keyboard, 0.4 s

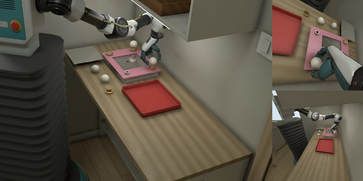R 149 939 1734, 38 93 1, -93 38 -4, 54, tips 15 12 124, 24 81 126, 6 81 125, -10 40 65, -21 39 59. Base. Camera 1033, 3 55 83, 100 -6 0

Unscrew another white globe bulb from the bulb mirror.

> r1 s1 e46 ring 0 0 1
